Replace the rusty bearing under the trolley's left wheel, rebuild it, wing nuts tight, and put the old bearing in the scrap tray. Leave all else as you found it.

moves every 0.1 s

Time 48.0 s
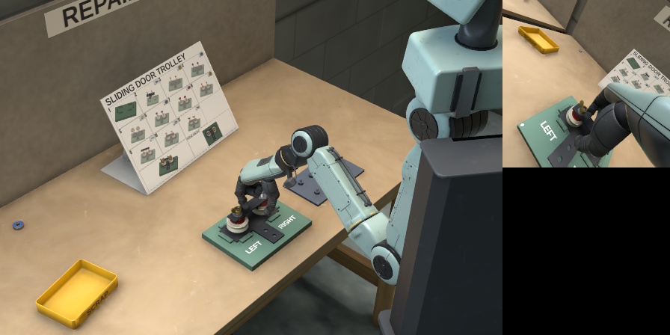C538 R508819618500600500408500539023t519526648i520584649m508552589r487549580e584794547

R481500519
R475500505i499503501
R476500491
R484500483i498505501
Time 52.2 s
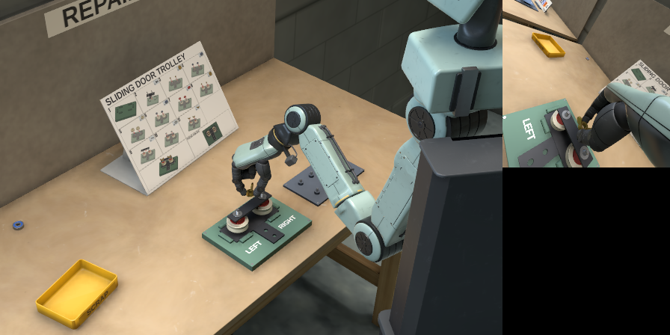C538 R506814632500600500402500520005t519538648i521571650m508553577r487550568e576791562

R537503542500505500500
R536505542500505499500r500501499
R536507542500505499500
R536509541500505499500
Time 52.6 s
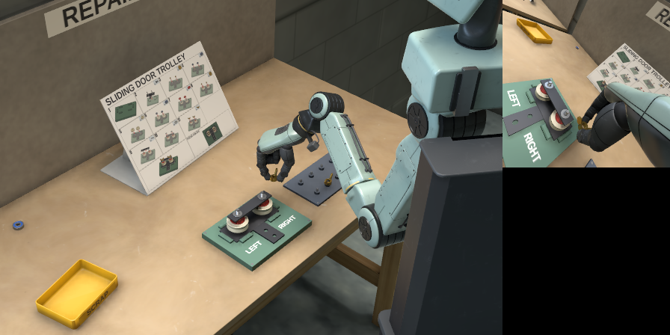C538 R522817650500600499404500528005t519538648i521571650m508554576r487551567e579789570

R536512541501505499500
R536514540501505500500
R535515540501505500500
R535516540501505499500
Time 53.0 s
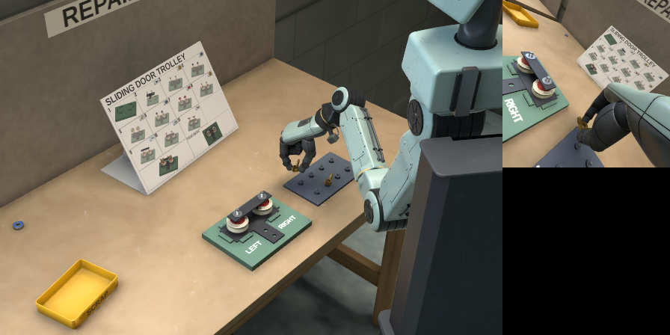C538 R536823666499600499406499534005t519538648i521571650m508554576r487551567e583786579

R534517539500505499500
R531517536501505499500
R521520524
R510523511501502500500
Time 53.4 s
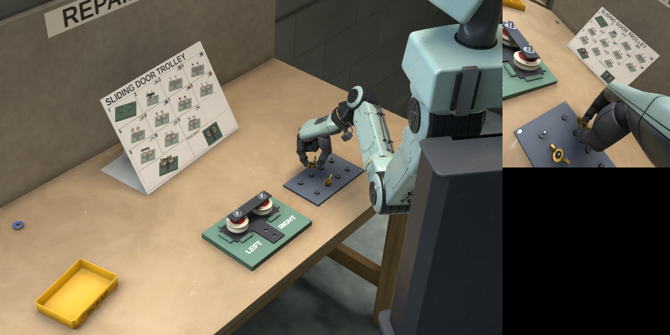C538 R550832681500600499408500540005t519538648i521571650m508554576r487551567e587782588

R503522503
R499518500
R499511500
hold
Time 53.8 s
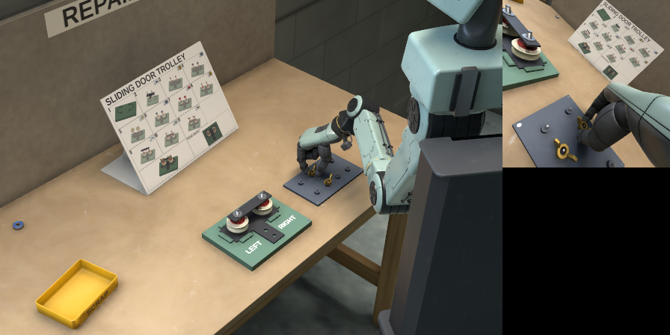C538 R550839681500600500408500540005t519538648i521571650m508554576r487551567e587782588

R500500500
hold
Rt502509498i501490497
Rt501503499i501497499
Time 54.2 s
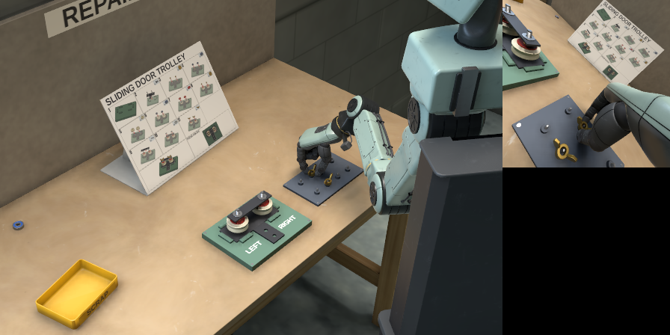C538 R550839681500600500409500540005t519538648i521571650m508554576r487551567e587782588

R500499500t500499500i500501500
hold
Rt500499500i500501500
Rt500499500
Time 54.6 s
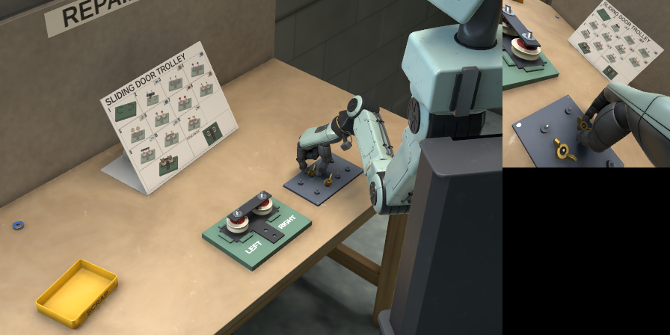C538 R550838681500600500409500540008t519536648i521574651m508554576r487551567e587782588

Rt500497500i500503500
Rt500494500i499508499m500499503r500499504
R500499500t500493500m500497505r500498506
R500496500t500496500m500499509r500499507
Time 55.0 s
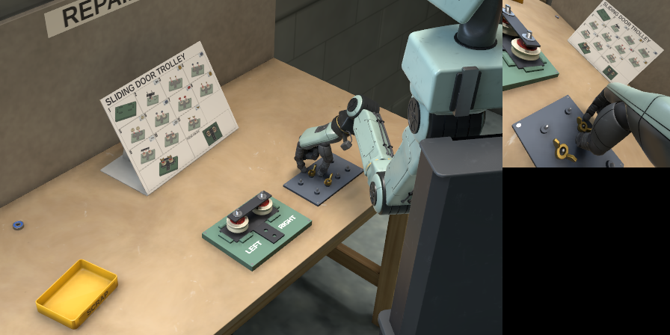C538 R550838681500600500409500540017t519530648i521581650m508552580r487550572e587782588

R500493500t500499500i499502500m500500507r500499507
R500487499m500500504r500499506
R500481499m500500503
R500483500m500500503r500499502
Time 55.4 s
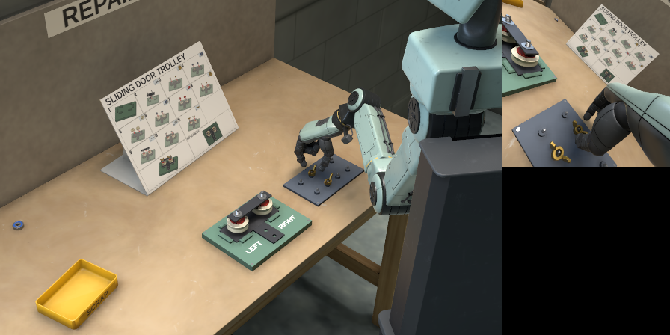C538 R550832681500600500409500540018t519530648i520582650m508552586r487549579e587782588

R500489500r500500501
Rm499501502r500500501
Rm499501502
R500500500
Rm500500501
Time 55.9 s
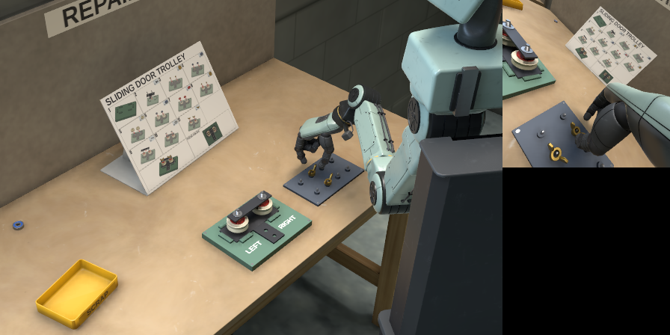C538 R550830681500600500409500540018t519530648i520582650m508552589r487549580e587782588

hold
Rt500496501i500506502m500500505
Rt500483503i500520503m499502523
Rt501472502i507533501m498526549
Rt501464498i507532498m498565553
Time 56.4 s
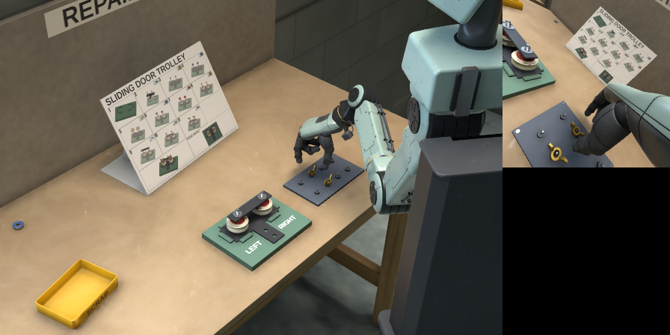C538 R550830681500600500409500540035t519520651i520596653m507552605r487549580e587782588

Rt501473496m500562534
Ri506511498m502541510
Ri504505499m503520500
hold
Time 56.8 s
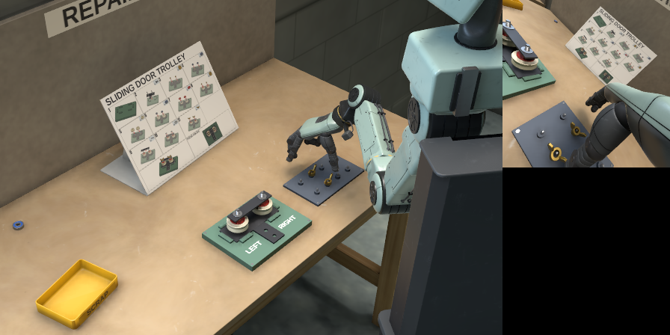C538 R550830681500600500409500540113t520488648i529624650m507617650r487549580e587782588

hold
hold
hold
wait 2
R497497496t500507501i500495501m500498500
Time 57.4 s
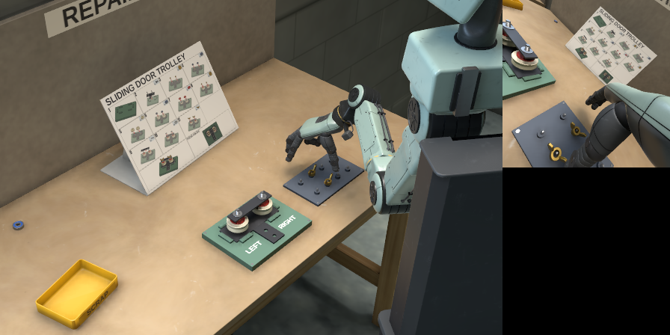C538 R550830681500600500409500540115t520488647i531625649m509626650r487549580e587782588

R493494492500501500500t500511501i500491501m500494500
R488493486500503500500t499513501i500489501m500491500
R485492482500504500500t499512500i500490500m500489500
R483491480500504500500t500511500i500490500m500489500
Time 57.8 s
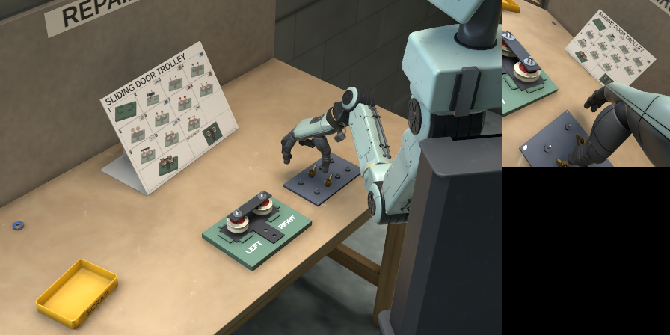C538 R544826674500600500410500544090t519503649i530611650m508615650r487549580e585784583

R482491480500504500500t500511500i500490500m500489500
R482492480500503501500t500511500i500490500m500489500
R483492481500503501500t500511500i500490500m500489500
R483492480500504500500t500511500i500490500m500489500
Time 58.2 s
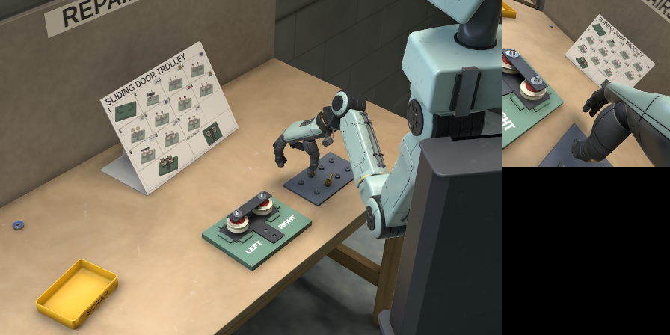C538 R537823667499600501413499549067t519515649i530600650m508602650r487549580e583788575

R483492480500504500500t500509500i500489500m500489500
R483492480500503501500t500508500i500489500m500489500
R483492480500503501500t500501500i500495500m500495500
R483493480500503500500t500501500i500496500m500495500
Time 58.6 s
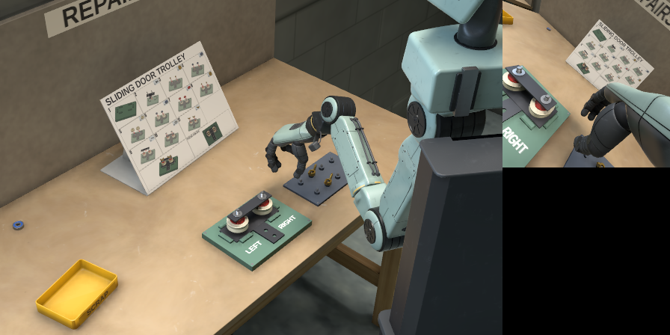C538 R528819657499600501416498554045t520524649i530588650m508590650r487549580e582790568

R483494480500504500500t500499500m500499500
R482495480500504501500t500504499i500496499m500497499r500500499
R482496479500503501500t500501500i500500499m500498500r500500501
R482497480500503500500t500502500i500499500m500498500r500499500
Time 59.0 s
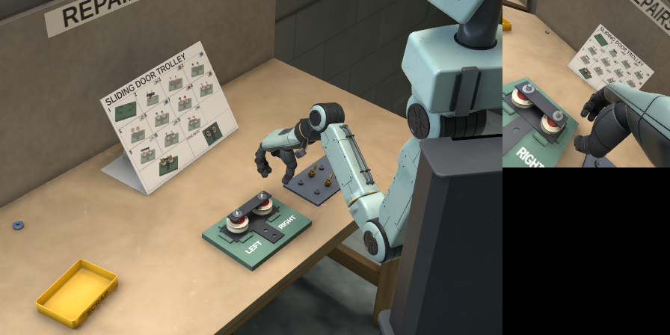C538 R521817649498600502419498558040t520526648i530585650m508587649r487549579e581792561

R482498480500504500500t500505500i500498500m500497500r500500498
R482498479500504501500t500501500i500501500m500499500r500500499
R482499479500504501500t500499500m500501500r500500501
R482500479500504501500m500501500
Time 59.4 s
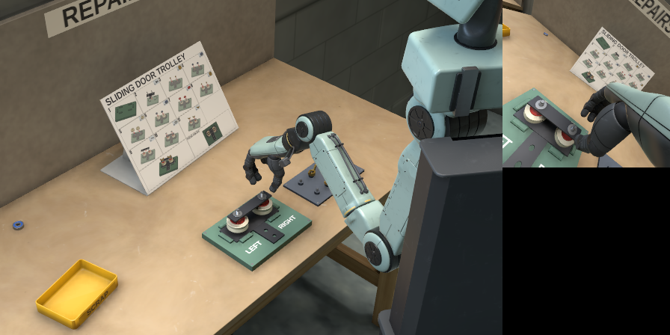C538 R512816639498600502423497564039t519527648i530586650m508586650r487548579e581793555

R482500479500503501500r500500501
R482502479500503500500
R483505480500504500500
R488514486
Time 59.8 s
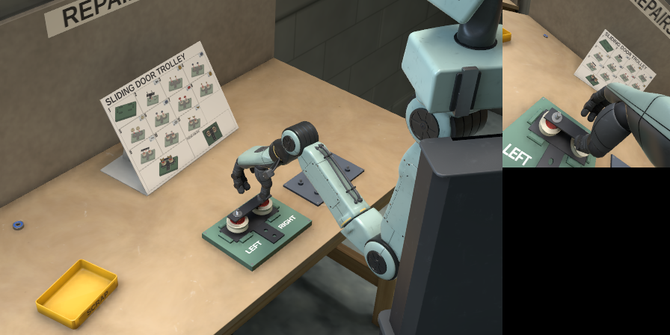C538 R506817631498600503426497568041t519526648i530586650m508586650r487548580e581794550

R494522492
R498521497
R500515500
R500508500
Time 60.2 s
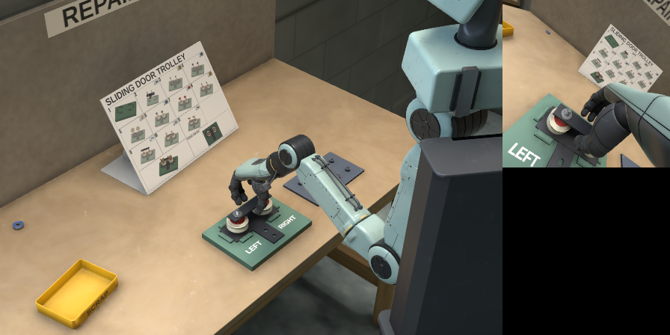C538 R504826629498600502427497568041t519526648i530586650m508586650r487548580e583794548

hold
hold
R500500500500501500500
hold
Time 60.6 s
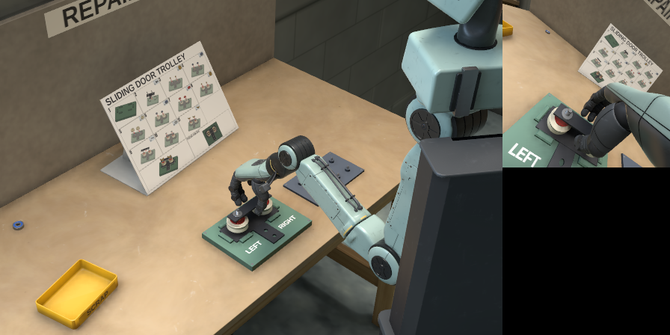C538 R504826629498600502427497569041t519526648i530586650m508586650r487548580e583794547

hold
Rt500501500m500498500
Rt500505500i500496500m500495500
hold
Rm500495500
